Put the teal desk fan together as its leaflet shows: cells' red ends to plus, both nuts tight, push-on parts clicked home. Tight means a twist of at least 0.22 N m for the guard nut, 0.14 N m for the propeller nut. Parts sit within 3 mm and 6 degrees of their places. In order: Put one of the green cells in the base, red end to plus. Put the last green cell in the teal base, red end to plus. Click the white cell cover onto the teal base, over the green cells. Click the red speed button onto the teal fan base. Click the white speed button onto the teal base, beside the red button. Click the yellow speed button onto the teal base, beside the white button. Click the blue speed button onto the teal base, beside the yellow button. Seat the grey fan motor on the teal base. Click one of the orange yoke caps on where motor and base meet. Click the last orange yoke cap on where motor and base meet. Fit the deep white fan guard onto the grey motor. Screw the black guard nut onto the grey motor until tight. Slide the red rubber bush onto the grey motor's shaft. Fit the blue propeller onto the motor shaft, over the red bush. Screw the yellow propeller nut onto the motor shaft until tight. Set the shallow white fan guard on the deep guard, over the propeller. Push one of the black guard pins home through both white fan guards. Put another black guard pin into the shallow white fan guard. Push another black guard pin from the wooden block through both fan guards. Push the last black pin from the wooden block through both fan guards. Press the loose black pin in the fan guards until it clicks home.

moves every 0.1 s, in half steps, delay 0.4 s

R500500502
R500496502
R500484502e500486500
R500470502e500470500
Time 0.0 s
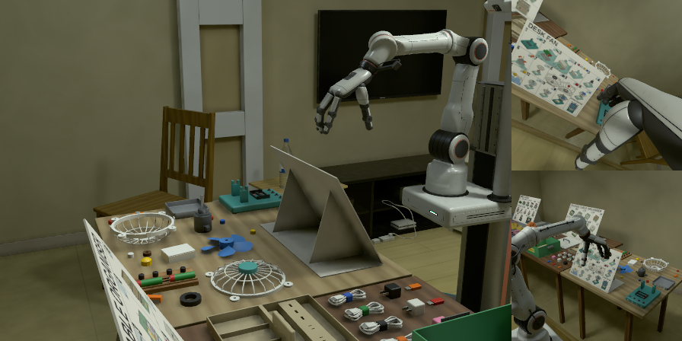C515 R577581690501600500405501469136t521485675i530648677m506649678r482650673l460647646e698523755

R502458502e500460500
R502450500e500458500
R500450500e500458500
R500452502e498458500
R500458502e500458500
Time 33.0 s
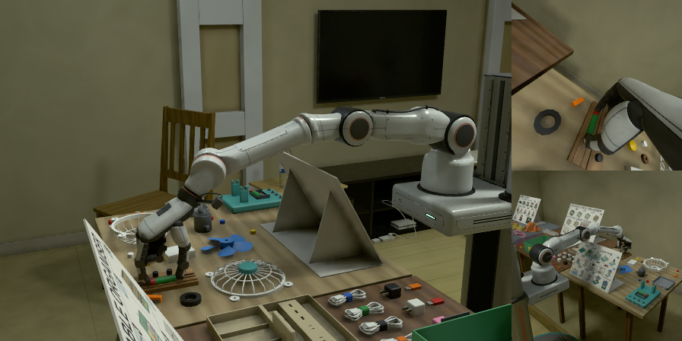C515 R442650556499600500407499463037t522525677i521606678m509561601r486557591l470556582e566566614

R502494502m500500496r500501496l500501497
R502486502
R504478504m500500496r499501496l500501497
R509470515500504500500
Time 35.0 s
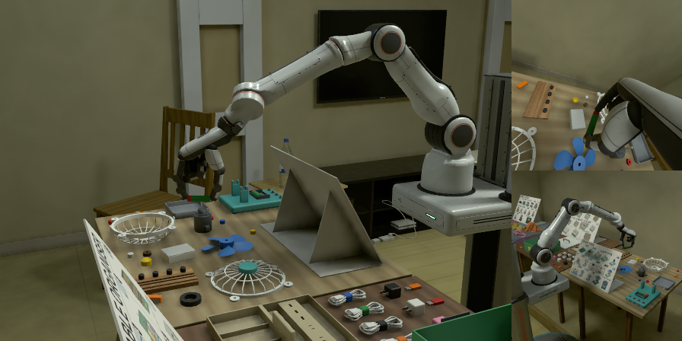C515 R462611608497600499400497510038t521525676i521606678m509563589r486560579l469559572e590511633

R540496607502530496500
R540500607502528498500
R542500607504528498500
R542504609504530498500
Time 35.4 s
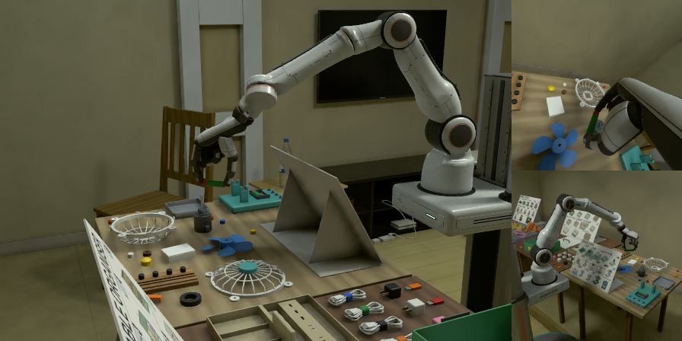C515 R472607633497600500406498533038t521525676i521606678m509563589r486560579l469559572e601502641

R540508609502530498500
R540516607502528498500
R542522607504528498500
R539530601504528500500
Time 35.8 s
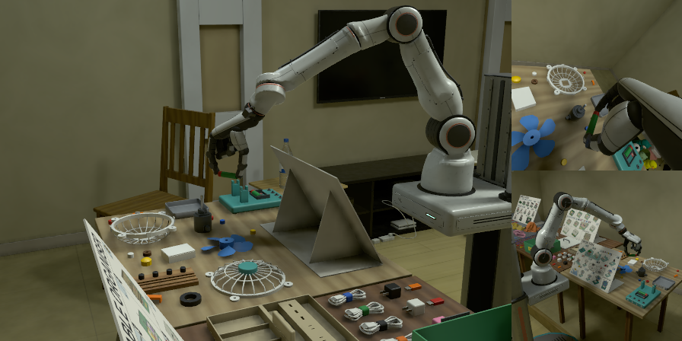C515 R480607654498600501413498550038t521525676i521606678m509563589r486560579l469559572e606499645

R537538599502528500500
R537548597502526500500
R537552595502524500500
R537554593502526498500
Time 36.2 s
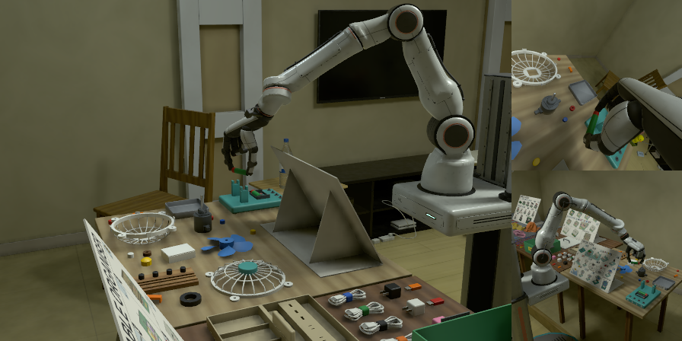C515 R488612677498600501426498567038t521525676i521606678m509563589r486560579l469559572e608498650

R535554595504526498500
R534554591504524500500
R534552587504524500500
R527542572504520500500
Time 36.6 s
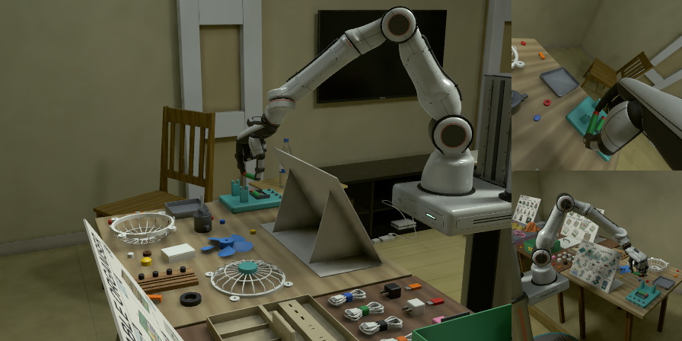C515 R496622698499600501440498580038t521525676i521606678m509563589r486560579l469559572e606499655

R520532554502514500500
R512522531502508500500
R505514514
R502508502502502500500
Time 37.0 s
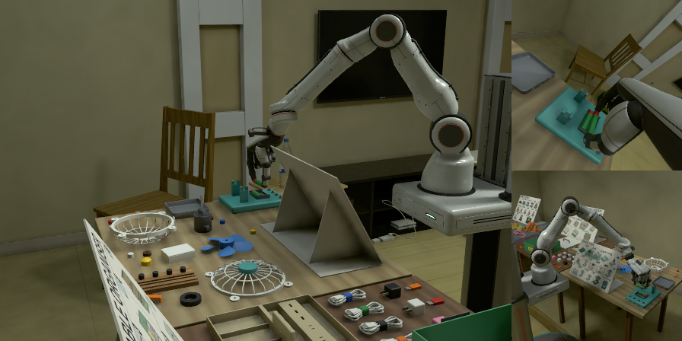C515 R504634717500600502455498589038t521525676i521606678m509563589r486560579l469559572e600503662

hold
R502498498502500500500
hold
hold
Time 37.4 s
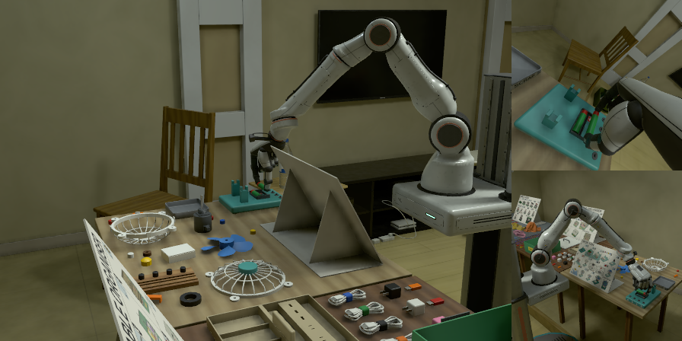C515 R506639723500600502460498591038t521525676i521606678m509563589r486560579l469559572e597506666

hold
hold
hold
hold
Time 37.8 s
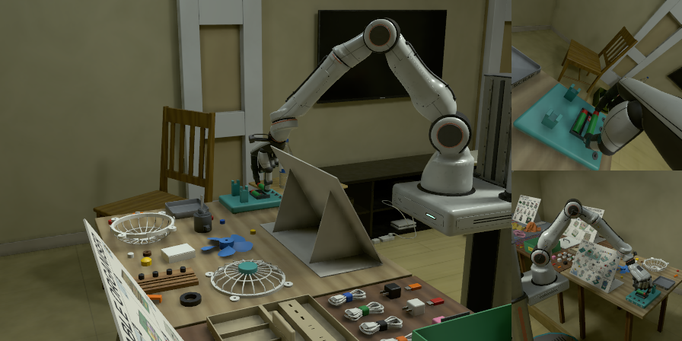C515 R506639723500600503460497592038t521525676i521606678m509563589r486560579l469559572e597506666

R502498498
R502498496
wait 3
R502504498
R502512498500502502500
R502518498
R502520498
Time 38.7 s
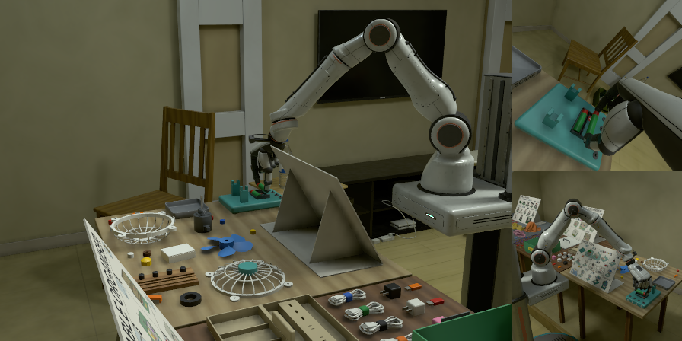C515 R506639722500600503460497592038t521525676i521606678m509563589r486560579l469559572e597506666

R502514498
R502506498
R502506500
hold
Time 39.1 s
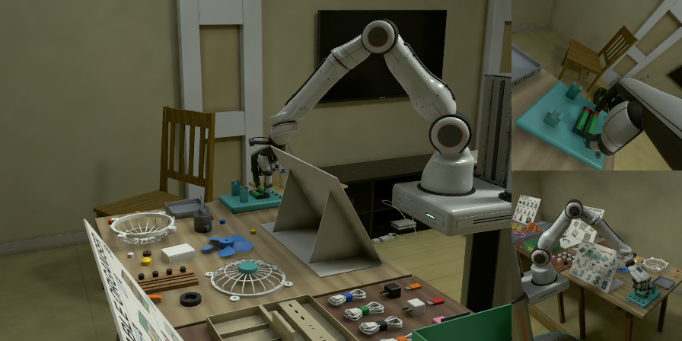C515 R506642722499600503461497592038t521525676i521606678m509563589r486560579l469559572e596507666

hold
R502502500
R502500500
R502500500
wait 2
Rt501506500i501494500
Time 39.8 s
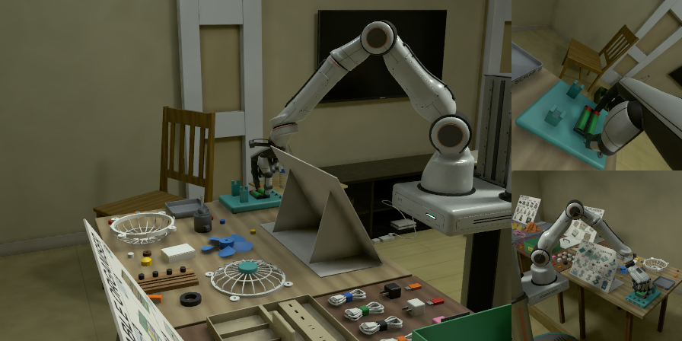C515 R506643722499600502461497592038t521525676i521606678m509563589r486560579l469559572e595508666

Rt500501500i500499500
Rt500499500i500501500
Rt500499500i500502500
Rt500498500i500502500
Rt500497500i500503500
Rt500496500i500504500
hold
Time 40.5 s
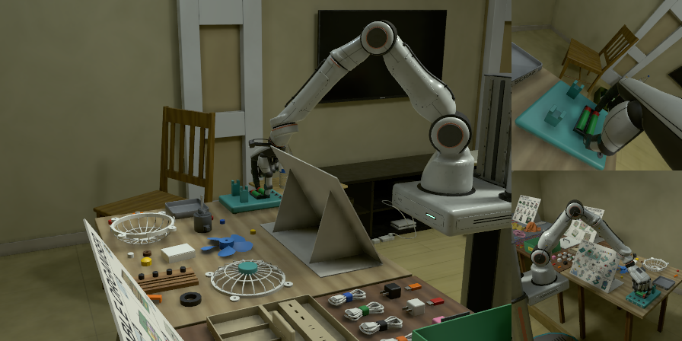C515 R506643722499600503461497592041t521523676i521607678m509563589r486560579l469559572e595508666

Ri500501500
Rt501500500m500499506r500500504l501498504
R502490498t500501500i500501500m500498510r500498505l500498504
R502478498t500501500m500498511r500497511l501497508
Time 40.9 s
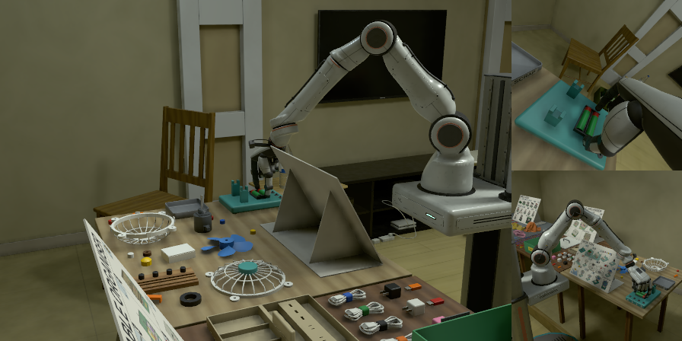C515 R506644722499600503461497592046t521520676i521611678m509563589r486560579l469559572e595508666

R502470500m500500509r500498508l500499505
R502468500m500501506l500500505
R502474500r500500503l500500502
Rr500500503l501500502
Rm500500501l501500502
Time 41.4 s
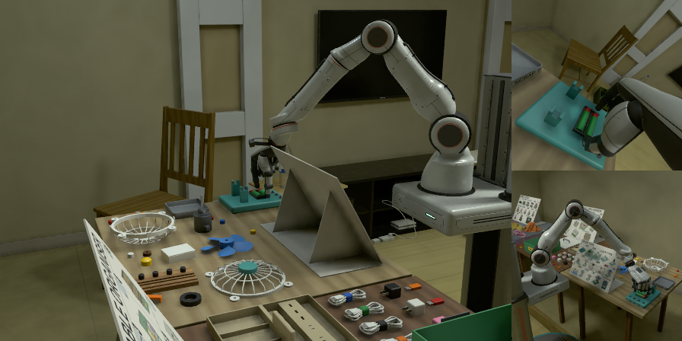C515 R506642722499600503461497592046t521520676i521612678m509561599r486558586l469557577e596507666

Rl501500502
hold
Rt500499500i500502500m500500501l500499501
Rt500492502i502511502m499501516
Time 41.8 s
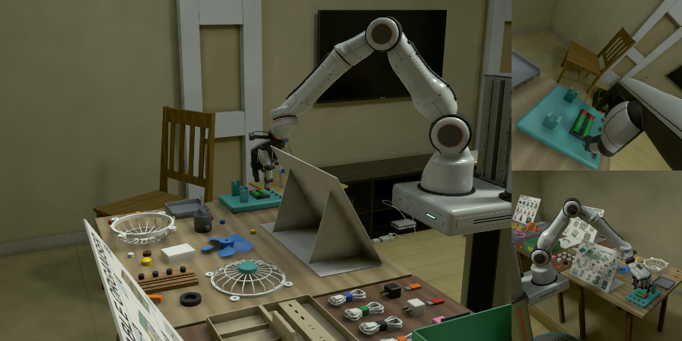C515 R506637722499600503460497592046t521520676i521613678m509562605r486557592l469556582e598505665

Rt500479502i506519502m498514545
Rt500473500i508528500m499555566
Rt500474497i509524497m501582552
Ri507515497m502560524
Rm502534502
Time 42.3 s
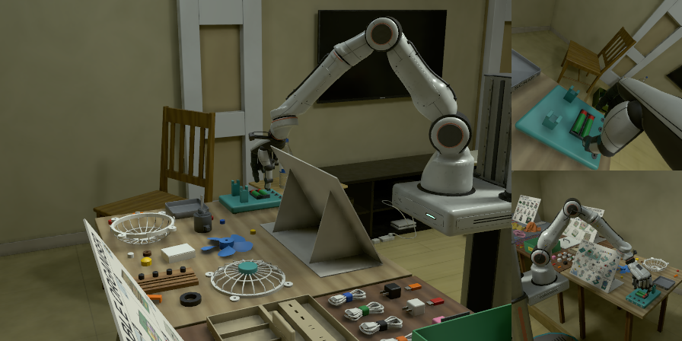C515 R506637722499600503461497592050t521517677i522616679m509561610r486557594l469556584e598506665

Rm501513499
hold
hold
R502486498t500505501i500499500m500499500
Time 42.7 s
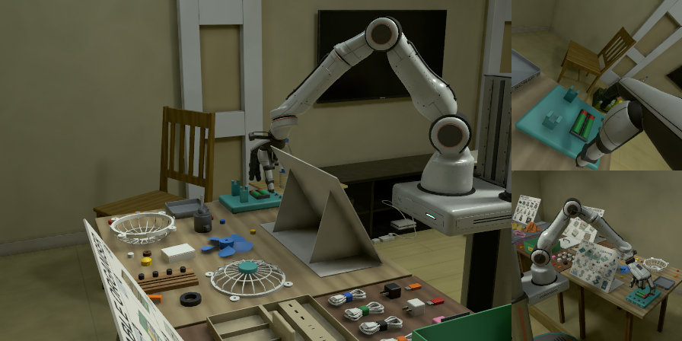C515 R506637722499600503461497592133t521486676i532644678m508636679r486557594l469556584e598506665

R500470494t500511501i500493501m500492500
R495446484500494500500t500515501i500489501m500488500
R484430469500486500500t500513500i500493499m500488500
R468430442500474498500t500512500i500496498m500488500
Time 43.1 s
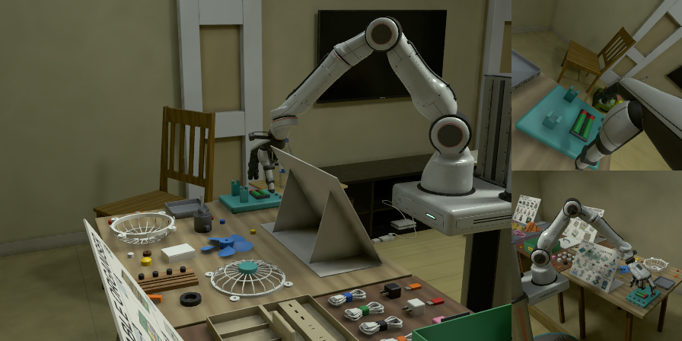C515 R506637722499600503461497592136t521484675i534649677m509649678r486557594l469556584e598506665

R456446417498464498500t500506500i500494499m500488500
R445466402498456500500t500504500i500490500m500495500
R443484398498454500500i500496500m500496500
R441494398498454500500i500496500
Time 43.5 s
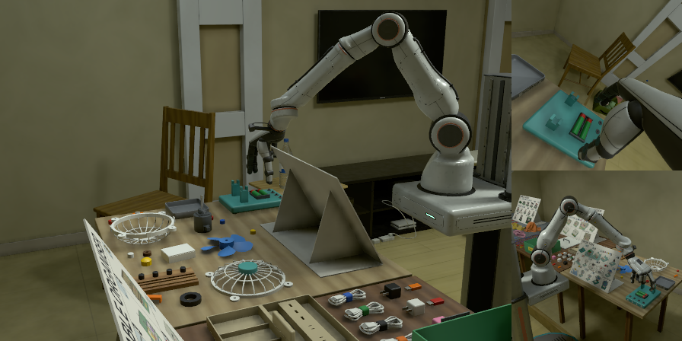C515 R503625717499600503454497589113t521502677i533635679m509636678r486557594l469556584e604501661

R441498398498454500500t500506500i500499500m500496500r500500499
R443500398498454500500t500501500m500499500r499500500
R443500396496454502500i500499500
R443500396496454502500r500500501
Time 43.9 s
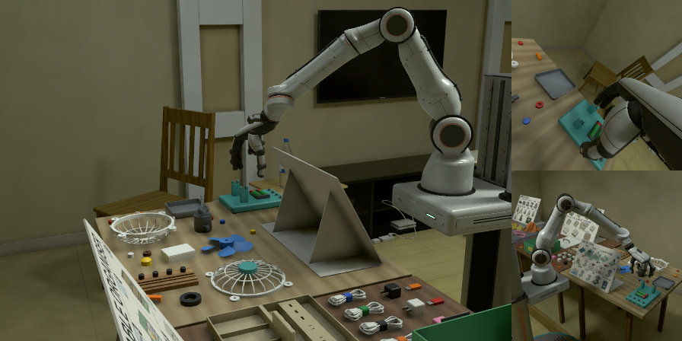C515 R491619696499600503428498569099t521507676i533628678m509627678r486557594l469556584e604500656

R441500398496454502500
R441502398496454500500t500499500
R443508398498454502500
R443514398498454502500
